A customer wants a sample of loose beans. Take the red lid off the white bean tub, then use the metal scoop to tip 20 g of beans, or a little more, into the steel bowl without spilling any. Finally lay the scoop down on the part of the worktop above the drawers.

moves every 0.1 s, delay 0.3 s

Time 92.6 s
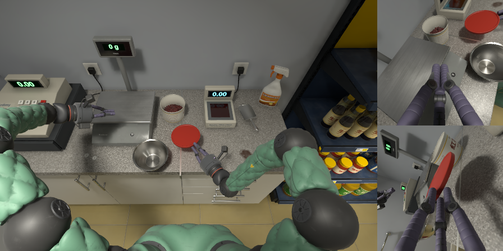C554 R508705364448514584577549540016e571616313 L414667390572553545563478425002e397582297

R502527495497500498500
R501521498
R501513499499500499500
hold
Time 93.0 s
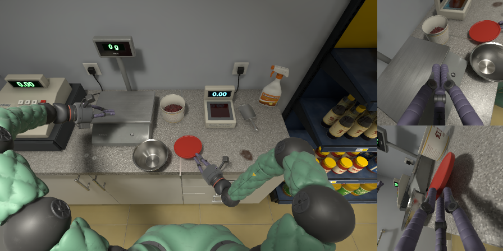C554 R510716359448518584578549538016e574625314 L414667390572553545563478425002e397582297

hold
hold
hold
hold
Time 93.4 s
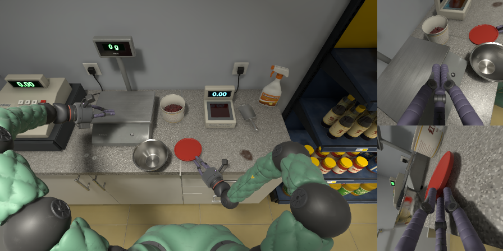C554 R510722358448519584579549538015e574630314 L414667390572553545563478425002e397582297

hold
hold
hold
hold
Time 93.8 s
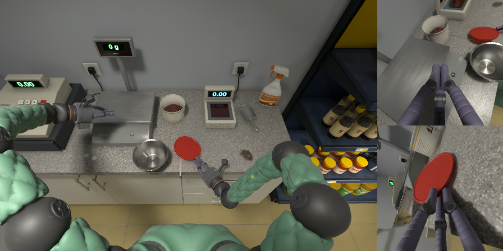C554 R510722359448520583579549537012e574629314 L414667390572553545563478425002e397582297

hold
hold
hold
hold
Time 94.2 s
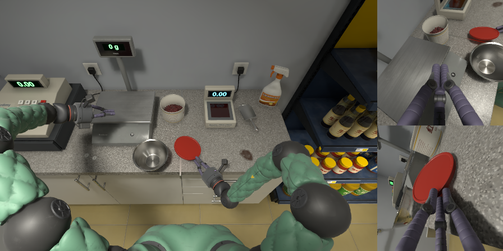C554 R510722359448520583579549537011e574629314 L414667390572553545563478425002e397582297

hold
hold
hold
hold
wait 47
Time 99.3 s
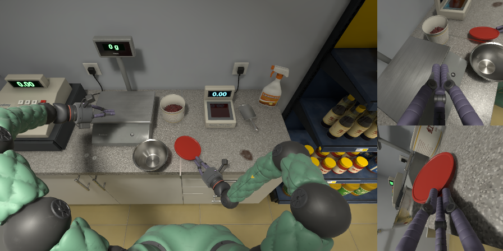C554 R510722359448520583579549537011e574630314 L414667390572553545563478425002e397582297

hold
hold
hold
R501498499506498490500
R501497499511496482500
R501497499511496483500
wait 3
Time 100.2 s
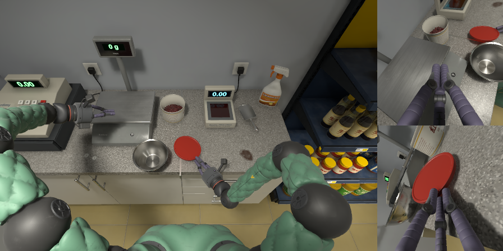C554 R510722359449520584584534543011e574629313 L414667390572553545563478425002e397582297

R501498499500500499500
hold
hold
hold
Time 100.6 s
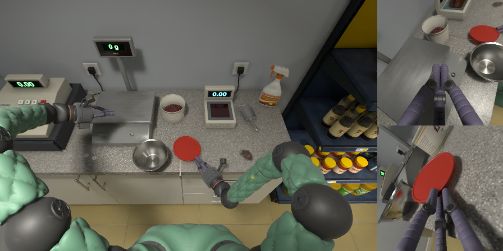C554 R510722358449520583584531545011e574629313 L414667390572553545563478425002e397582297

hold
R501499500500500500515
hold
hold
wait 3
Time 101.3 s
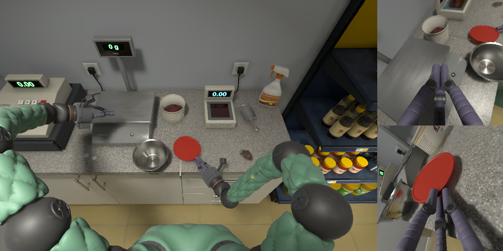C554 R510722359449520583584530544011e574628313 L414667390572553545563478425002e397582297

R500499498
R502499496
R504498493
R507497489
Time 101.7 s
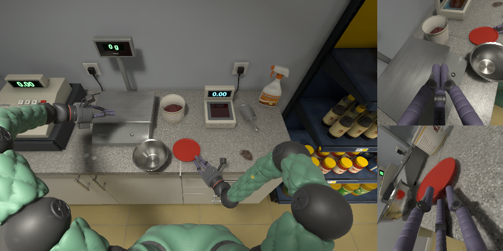C554 R510722359449520584584530544026e574628313 L414667390572553545563478425002e397582297

R509494486
R511488484
R510484485
R508486489
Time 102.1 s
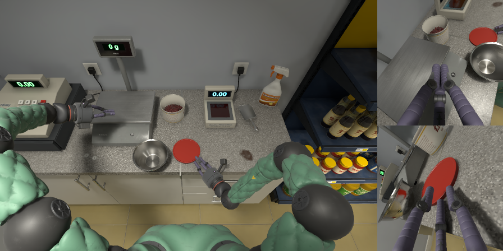C554 R512722357449520583584530544026e576628312 L414667390572553545563478425002e397582297

hold
hold
hold
hold
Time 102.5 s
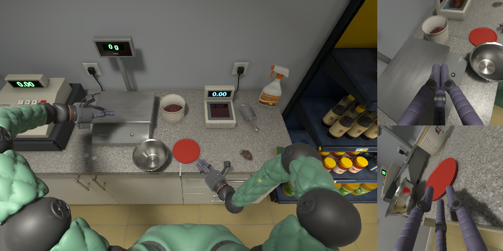C554 R514718353449521583585530544026e579625310 L414667390572553545563478425002e397582297

hold
R510482500501499500517
R519466502501498499500
R527458508502494495500
R530461513504489490500
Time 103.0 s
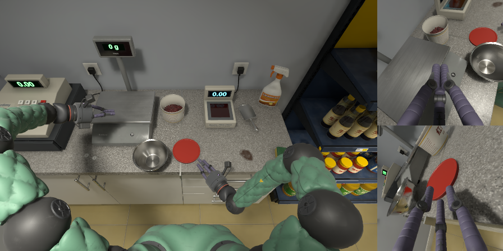C554 R515717352449520583584530545026e580624309 L414667390572553545563478425002e397582297

R531469518505485486500
R531474520506483484500
R531479521506483484500
R532482522506483483500
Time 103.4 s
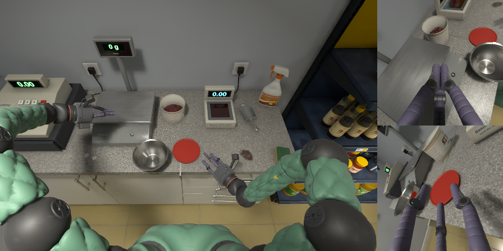C554 R523704356443522579582521553043e586608303 L414667390572553545563478425002e397582298

R533484523506482483500
R534485523505482483500
R534487523505482483500
R535488524505483483500
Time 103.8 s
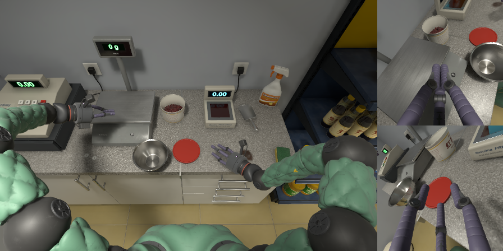C554 R533698363433529568572502569043e591598299 L414667390572553545563478425002e397582297

R534490524506483483500
R535492524506483483500
R535494524506482483500
R535496524506482483500
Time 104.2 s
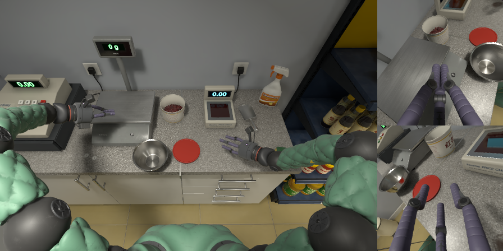C554 R544695371427539556556486582043e593592298 L414667390572553545563478425002e397582297

R535498524506482483500
R535499524506483483500
R535501524505483483500
R535503524505483483500
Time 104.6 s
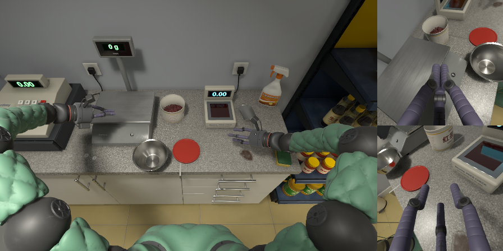C554 R556694379425550544534471590043e595592301 L414667390572553545563478425002e397582297

R535506524506482483500
R535507524506482483500
R535509524506483483500
R535510524506483483500
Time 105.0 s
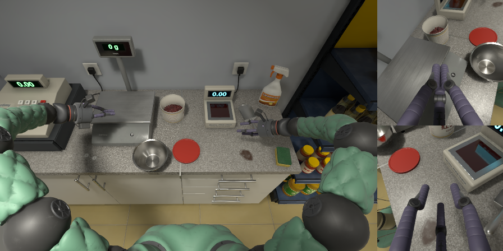C554 R567695387428561533510462592043e596596306 L414667390572553545563478425002e397582297

R534512524506483483500
R534514524506483483500
R533516523506483483500
R533517522506483483500
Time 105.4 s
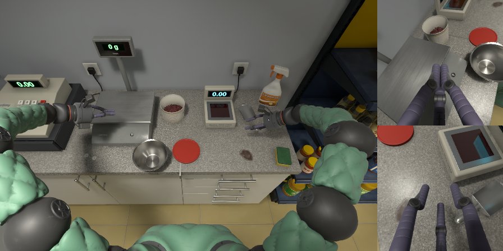C554 R578698395435572524484456588043e596603312 L414667390572553545563478425002e397582297

R532519522506483483500
R530518521506483484500
R522514514504488488500
R512507507
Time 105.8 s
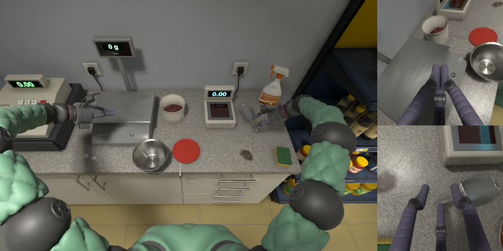C554 R589704403446582517459456580043e594614319 L414667390572553545563478425002e397582297

hold
hold
hold
hold
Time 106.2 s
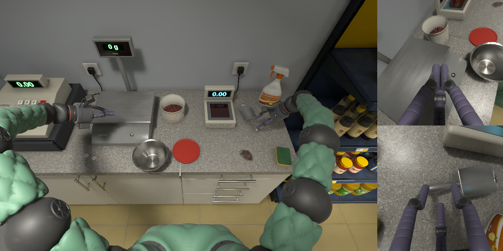C554 R595708406453587514446459574043e593621322 L414667390572553545563478425002e397582297

hold
hold
R499498499
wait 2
R496508500
R493516501
R491522502
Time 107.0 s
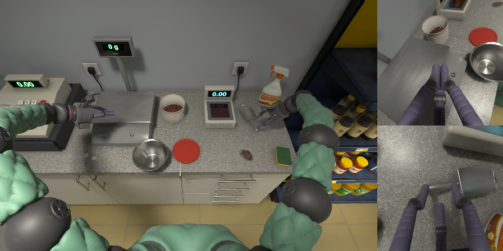C554 R595708407453587514446459574043e593621322 L414667390572553545563478425002e397582297

R491522502
R491519502
R492516501
R492514501
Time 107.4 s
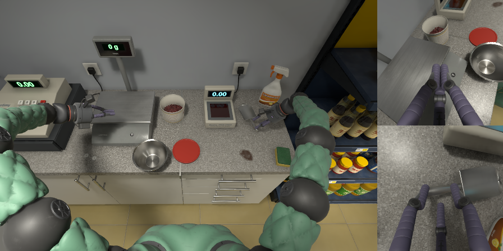C554 R592714408453587514446459574043e592626324 L414667390572553545563478425002e397582297

R492512501
R494508500
hold
hold
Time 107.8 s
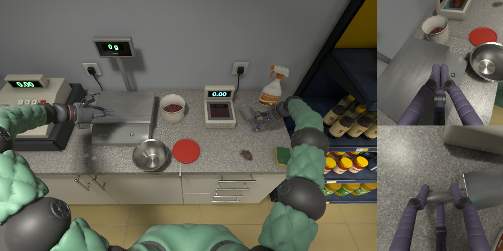C554 R590720408453587514446459574043e591629325 L414667390572553545563478425002e397582297

R500500499500500500460
R501501499500500500460
R501501499500500500460
R501501499
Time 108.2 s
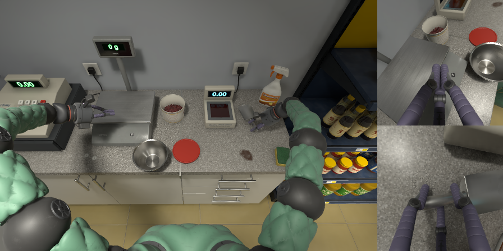C554 R589721409453587514446459574043e590630325 L414667390572553545563478425002e397582297

hold
R500499499500500500468
hold
hold
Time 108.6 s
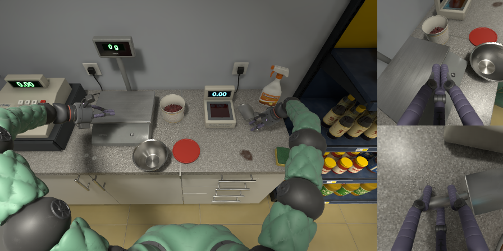C554 R590721409454587514446459574030e590631325 L414667390572553545563478425002e397582297

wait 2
R501486496
R501472492500501501500
R498456487498503502500
R492446482496506504500
